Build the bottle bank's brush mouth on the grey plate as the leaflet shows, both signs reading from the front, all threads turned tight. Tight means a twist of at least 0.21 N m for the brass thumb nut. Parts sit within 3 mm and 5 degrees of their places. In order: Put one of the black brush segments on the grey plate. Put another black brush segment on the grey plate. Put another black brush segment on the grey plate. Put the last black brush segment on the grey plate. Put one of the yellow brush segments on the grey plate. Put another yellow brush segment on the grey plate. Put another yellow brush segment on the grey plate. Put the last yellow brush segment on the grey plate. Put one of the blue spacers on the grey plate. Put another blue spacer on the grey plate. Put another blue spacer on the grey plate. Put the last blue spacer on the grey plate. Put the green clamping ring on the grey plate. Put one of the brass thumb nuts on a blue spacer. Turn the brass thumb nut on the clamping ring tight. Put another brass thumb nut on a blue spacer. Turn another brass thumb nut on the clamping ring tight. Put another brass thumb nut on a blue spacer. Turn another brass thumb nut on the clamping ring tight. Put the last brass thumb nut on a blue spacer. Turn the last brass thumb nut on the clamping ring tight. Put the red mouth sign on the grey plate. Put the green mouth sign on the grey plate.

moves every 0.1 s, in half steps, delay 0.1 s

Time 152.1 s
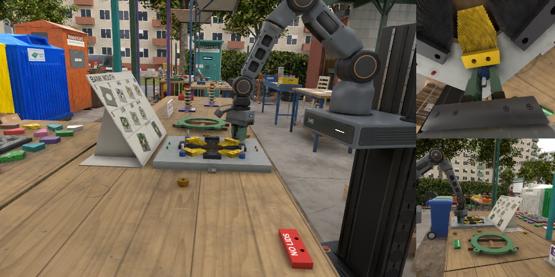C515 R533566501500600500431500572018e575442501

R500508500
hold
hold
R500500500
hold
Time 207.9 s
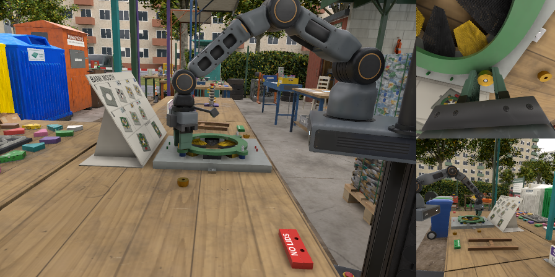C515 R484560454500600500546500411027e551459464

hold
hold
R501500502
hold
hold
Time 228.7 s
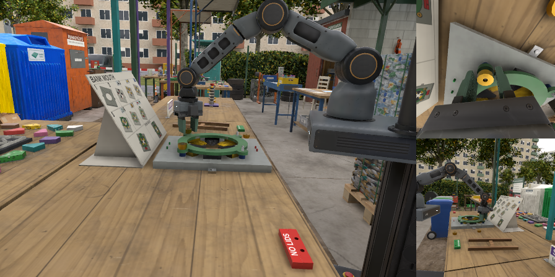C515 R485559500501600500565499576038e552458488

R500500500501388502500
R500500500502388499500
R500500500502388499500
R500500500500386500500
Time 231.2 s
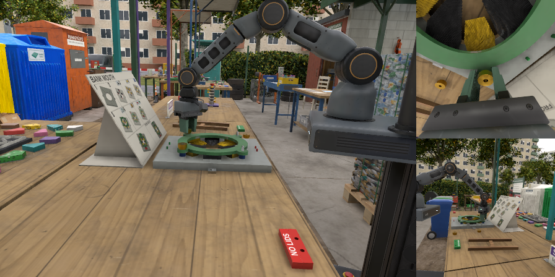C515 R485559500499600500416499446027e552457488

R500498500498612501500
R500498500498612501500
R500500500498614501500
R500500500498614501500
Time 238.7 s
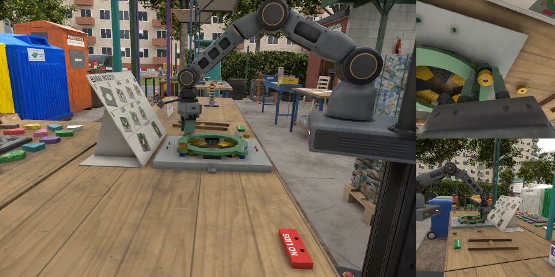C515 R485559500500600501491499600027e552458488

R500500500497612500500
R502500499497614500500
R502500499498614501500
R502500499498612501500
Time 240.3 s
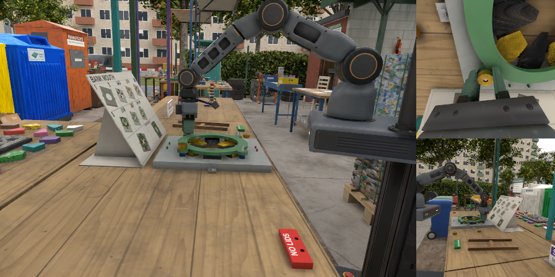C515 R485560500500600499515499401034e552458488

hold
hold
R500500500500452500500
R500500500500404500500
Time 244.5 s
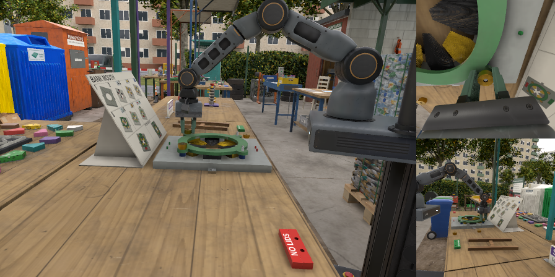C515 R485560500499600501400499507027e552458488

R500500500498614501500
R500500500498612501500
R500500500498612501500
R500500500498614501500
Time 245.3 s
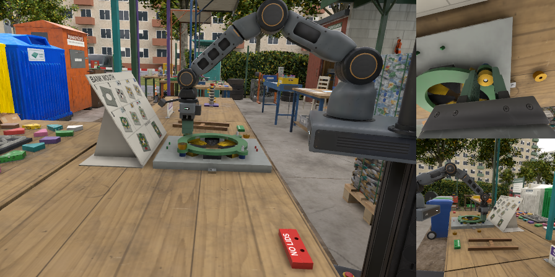C515 R485560500501600501533498594027e551458488

R500500500498612501500
R500500500498614501500
R500500500498614501500
R500500500498612501500
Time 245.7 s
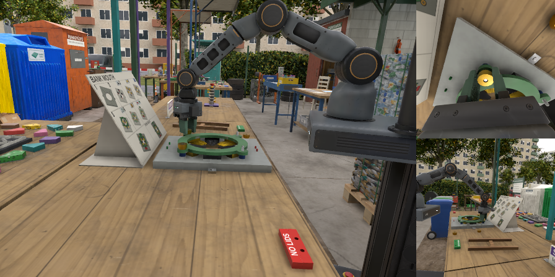C515 R485560500502600501593498536027e551459488

R500500500500612503500
R500500500500614503500
R500500500500614503500
R500500500498612501500
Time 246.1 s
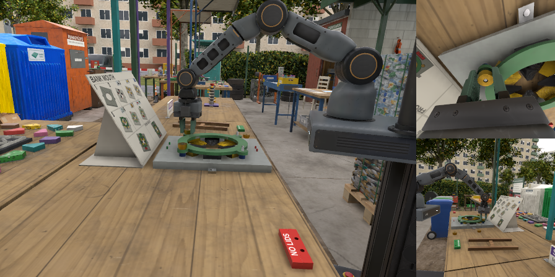C515 R485560500501600500593499462027e551459488

R500500500498612501500
R500500500498612501500
R500500500498606501511
R500500500498566501500
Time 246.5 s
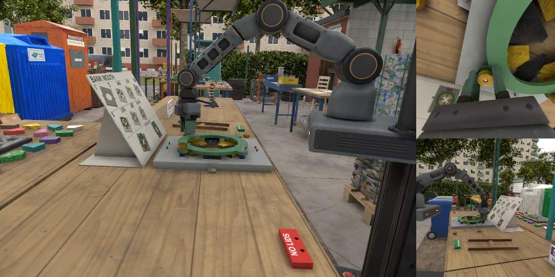C515 R485560500501600499533499406027e551458488

R500500500500522500500
hold
hold
hold
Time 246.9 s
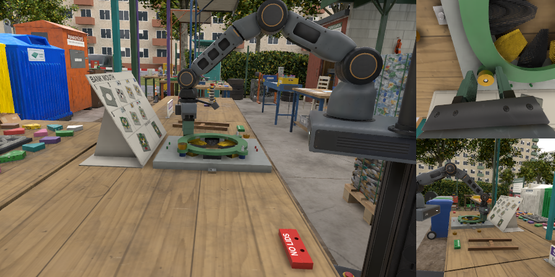C515 R485560500500600499514499401038e551458488

R500500500500452500500
R500500500500404500500
R500500500500388500500
R500500500500388500500
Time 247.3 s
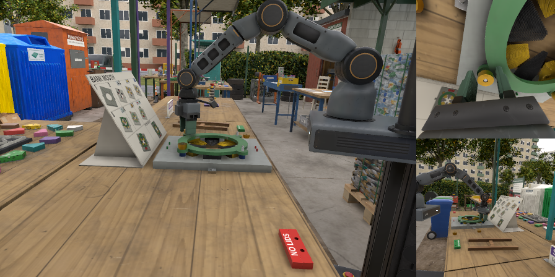C515 R485560500501600499566499424038e551458488

R500500500500388500500
R500500500501388502500
R500500500501386502500
R500498500500386500500
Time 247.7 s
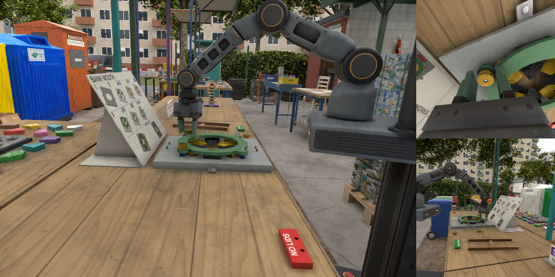C515 R485560500500600500600500500038e551458488

R500498500502388499500
R501500502502388499500
R500500500500388500500
R500500500500388500500
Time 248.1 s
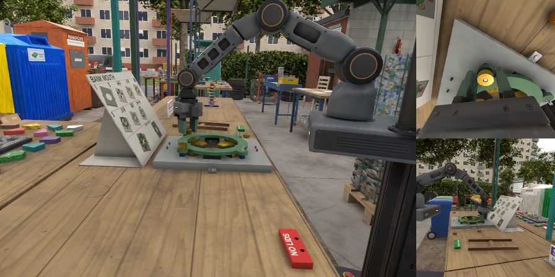C515 R485560500501600500565499576038e551458488

R500500500500386500500
R500500500500386500500
R500500500501388502500
R500500500503388500500
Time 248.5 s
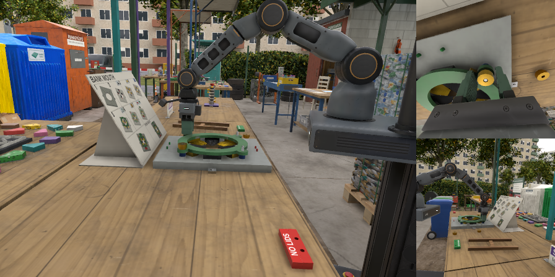C515 R485560500500600500485500599038e552458488

R500500500502388499500
R500500500500388500500
R500500500500386500500
R500498500501386502500
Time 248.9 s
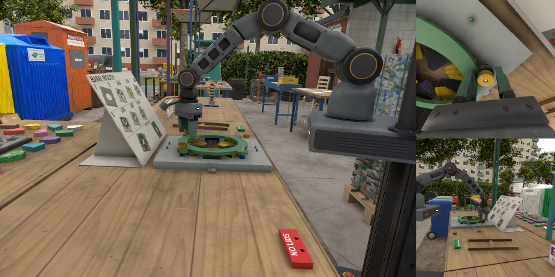C515 R485560500500600500415500553038e552458488

R500500500501388502500
R500500500502388499500
R500500500502388499500
R500500500500388500500
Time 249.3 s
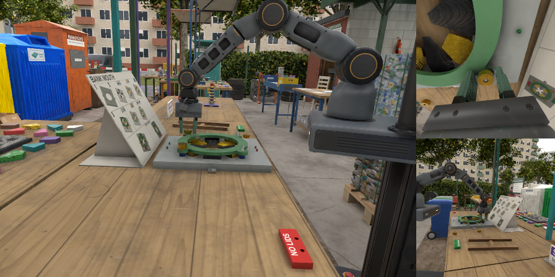C515 R485560500500600500408499460038e552458488

R500500500500386500500
R500500500501394502481
R500500500501434502500
R500498500500478500500
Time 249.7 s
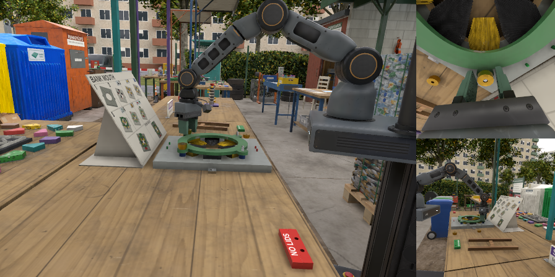C515 R485560500499600500447499415038e552458488

hold
hold
hold
hold
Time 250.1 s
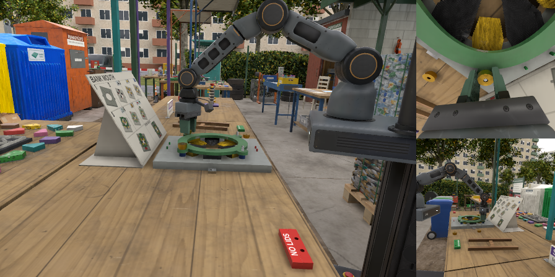C515 R485560500499600499448499414027e552458488

hold
R500502500500548500500
R500502500500594500500
R500502500500610500500
R500502500498612501500
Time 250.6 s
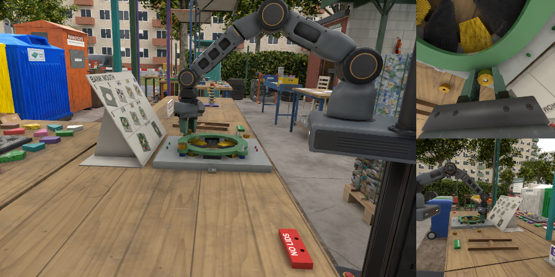C515 R485560500499600500406500465027e552458488

R500502500498612501500
R500502500498612501500
R500502500498612501500
R500502500498612501500
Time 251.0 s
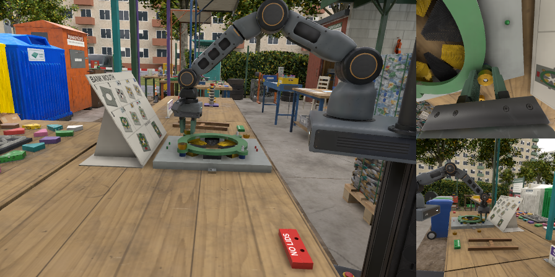C515 R485560500500600501408499538027e552458488

R500502500498610501500
R500502500498610501500
R500502500498612501500
R500502500498612501500
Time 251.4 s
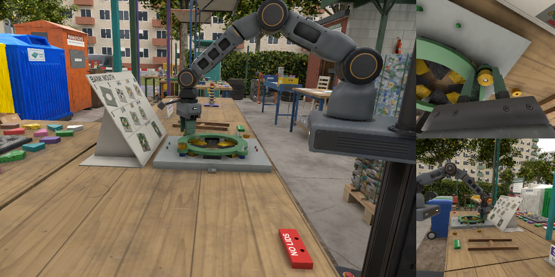C515 R485560500500600501467499594027e551458488

R500502500498612501500
R500502500498606501500
R500502500498576501500
R500502500498544501500
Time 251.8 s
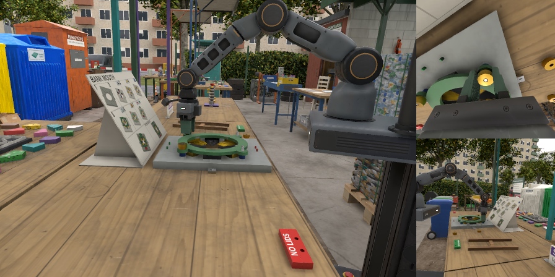C515 R485560500501600501539499592027e551458488

R500502500498528501500
R500502500498526501500
R500502500498526501500
R500502500498526501500
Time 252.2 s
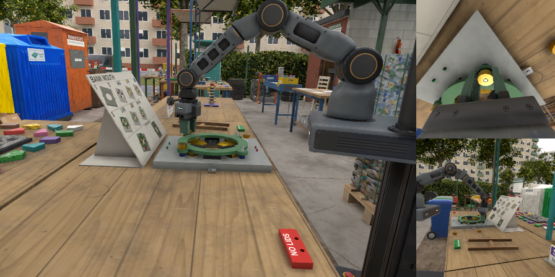C515 R485560500501600501557499582027e551458488

R500502500498526501500
R500500500498526501500
R500500500498526501500
R500500500498526501500
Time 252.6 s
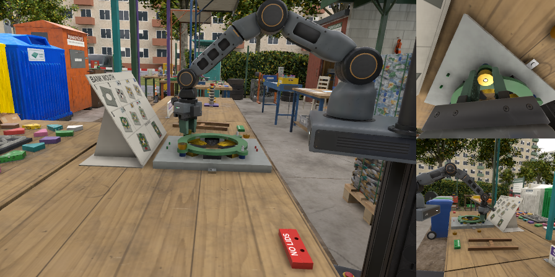C515 R485560500501600501572499569027e551458488

R500500500498524501500
R500500500498524501500
R500500500498520501500
R500500500500512500500
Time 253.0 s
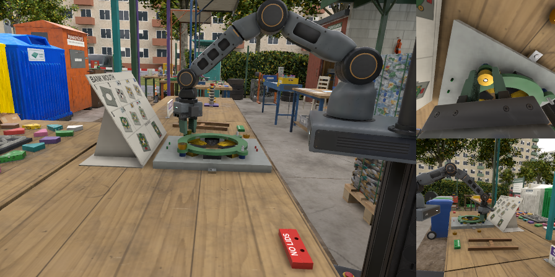C515 R485560500501600501583499556027e551458488

R500500500500510500500
R500500500500510500500
R500500500500510500500
R500500500500510500500
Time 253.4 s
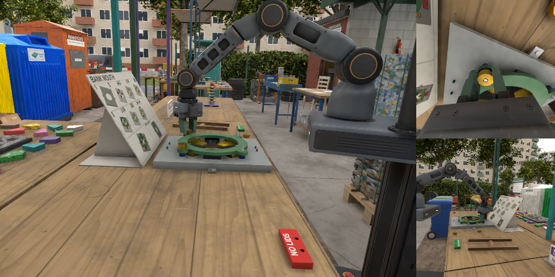C515 R485560500501600500586499551027e551458488

R500500500500510500500
R500500500500510500500
R500500500500510500500
R500500500500510500500
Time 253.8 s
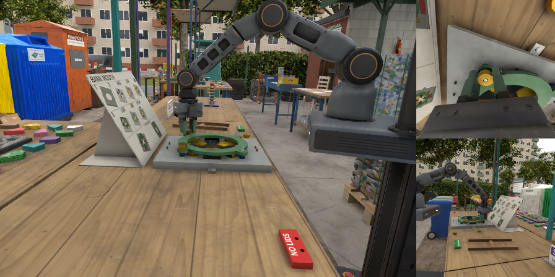C515 R485560500501600500589499546027e551458488

R500500500500510500500
R500500500500498500500
hold
hold
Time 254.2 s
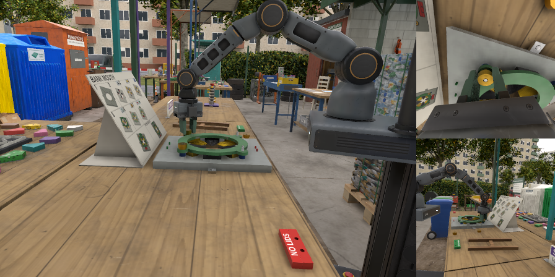C515 R485560500501600500590499544027e551458488

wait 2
R500500500500504500500
R500500500500510500500
R500500500500516500500
R500500500500516500500
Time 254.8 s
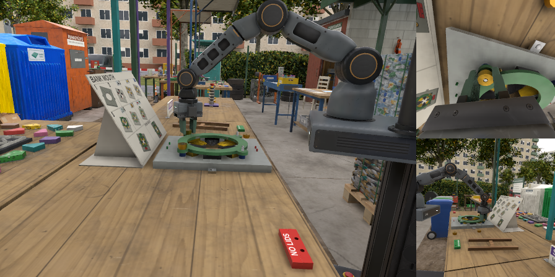C515 R485560500501600500592499540027e551458488

R500500500500510500500
R500500500500506500510
R500500500500504500509
hold
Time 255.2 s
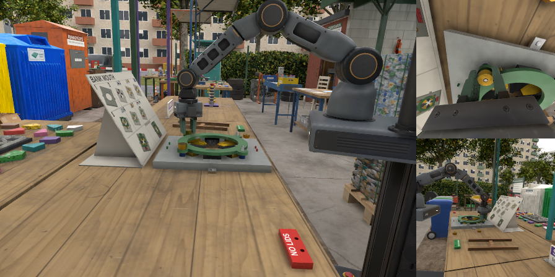C515 R485560500501600500593499537027e551458488

hold
hold
hold
hold
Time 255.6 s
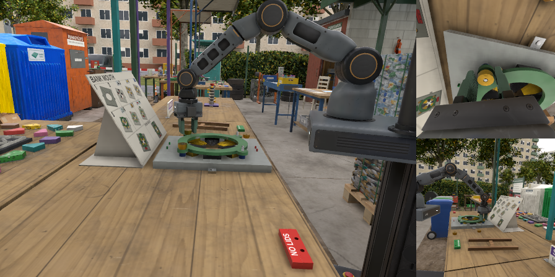C515 R485560500501600500593499536036e551458488

hold
R500484500
R501470502500500500509
R504468505500498500500
R507476515500496500500
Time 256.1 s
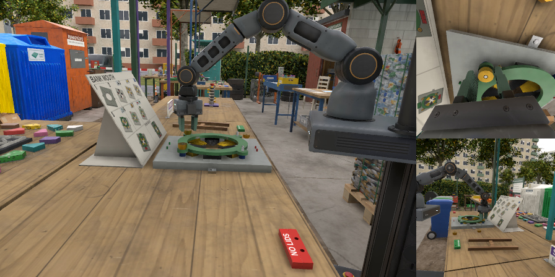C515 R485556500501600500593499536036e553455488

R520488538500488500500
R533496566500480500500
R547500592500470500500
R554500606500462500500
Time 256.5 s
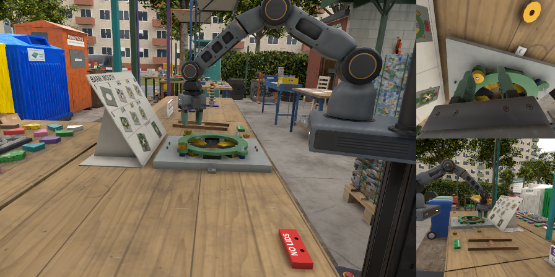C515 R490554511501600500589499546045e557452495

R554508604502464499500
R547520589502470499500
R531538561500480500500
R516550534500490500500
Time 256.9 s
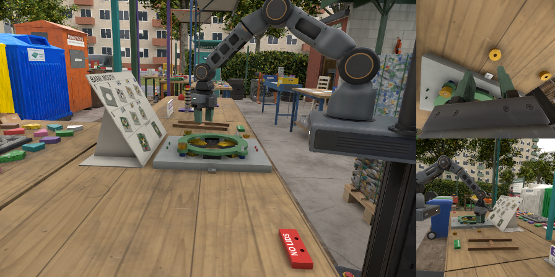C515 R501557532501600500574499567045e560453505

R506542513502496499500
R501524502
R500510500
R500506500
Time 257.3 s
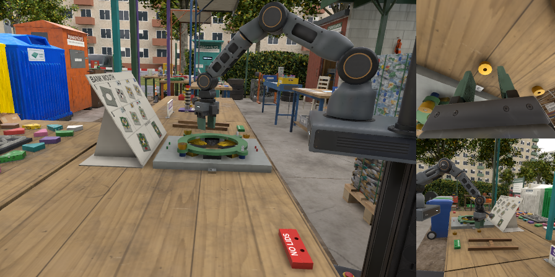C515 R503564535501600501572499569045e558457507

hold
hold
hold
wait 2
R500508500
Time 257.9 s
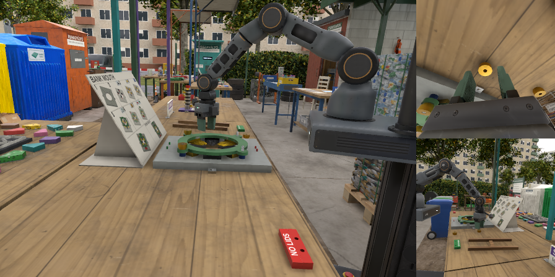C515 R503565535501600501572499569045e558457507

R500516497
R500524497
R500528497
R500524500
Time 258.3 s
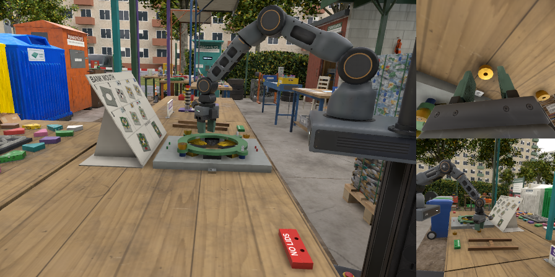C515 R503570534501600501572499569045e557460507

R498516501
hold
hold
R500500500500500500474
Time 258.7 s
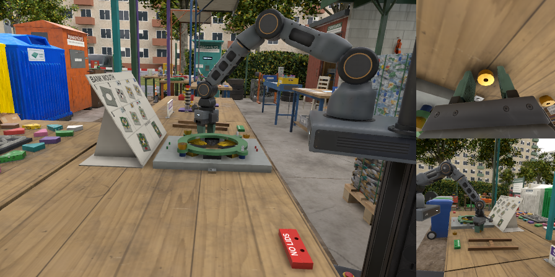C515 R502572534501600501572499569045e556462507

hold
hold
hold
hold
hold
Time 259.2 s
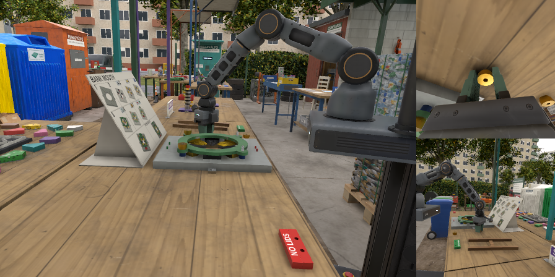C515 R502572534501600501572499569027e556462507

hold
R500500500500500500491
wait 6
R503482497500494500500
R506462495500488500500
R511430488500470500500
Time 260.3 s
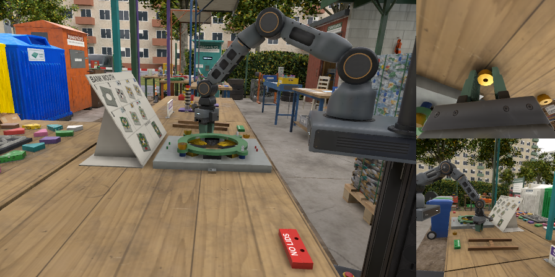C515 R503568534501600501569499572027e557458507

R517410477500448500500
R531422463500426500500
R542450451500412500500
R549478440502404499500
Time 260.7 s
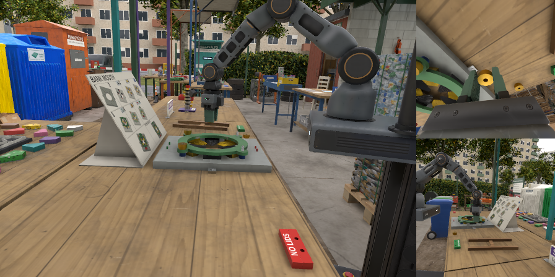C515 R509552526500600501524499597027e566443500

R552494432502402499500
R557500428500402500500
R558500429499402498500
R555500435500402497500
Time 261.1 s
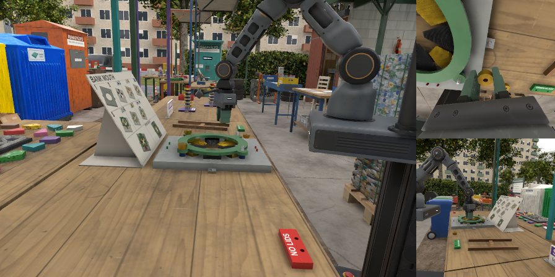C515 R522551511499600501451499587027e572434493

R547502441502404499500
R538502455500414500500
R530504467500428500500
R517506480500452500500
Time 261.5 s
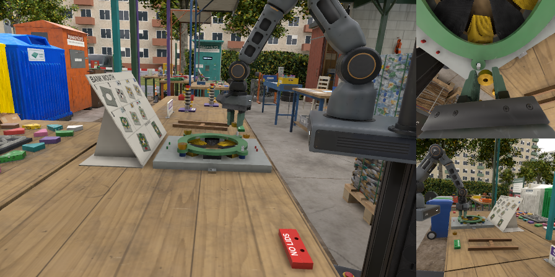C515 R531552500499600501406498535027e576430488

R507508489499474498500
R502508496499488498500
hold
hold
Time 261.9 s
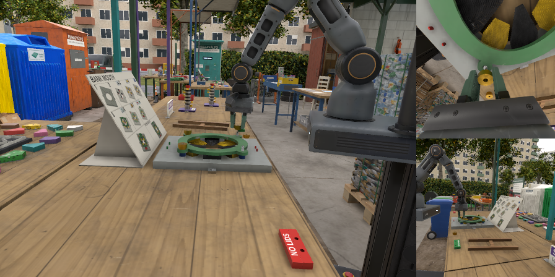C515 R532553499499600500404499527027e575431488

R501500502
hold
R500500500
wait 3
R500502500
R500504500
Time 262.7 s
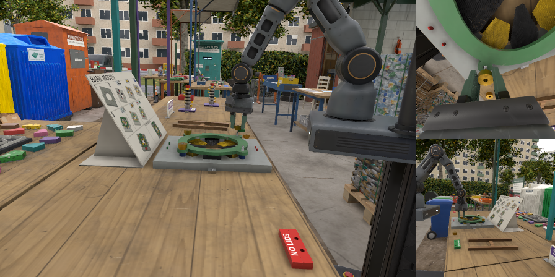C515 R532554499499600500404499527027e575431488

R499506498
R499506498
R500506500
R500508500
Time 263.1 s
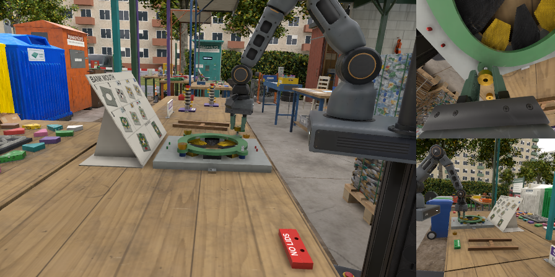C515 R531555499499600500404499527027e574432488

R500508500
R500508500
R500498500
hold
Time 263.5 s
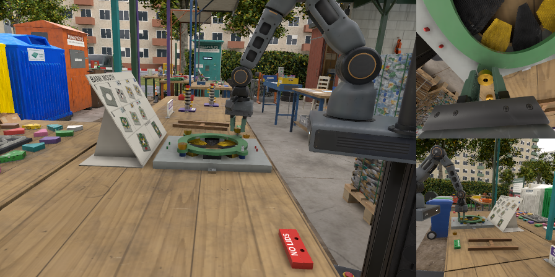C515 R532557499499600500404499527027e573432488

hold
hold
hold
hold
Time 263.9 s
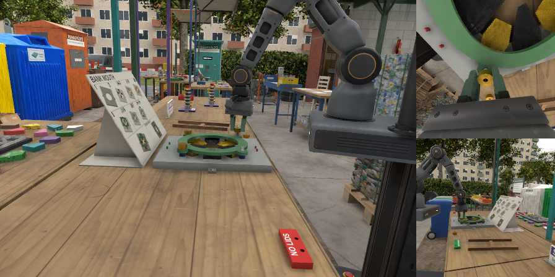C515 R531556499499600500404499527027e573432488

R500498500
R500494500
R500492500
R500494500
R500496500
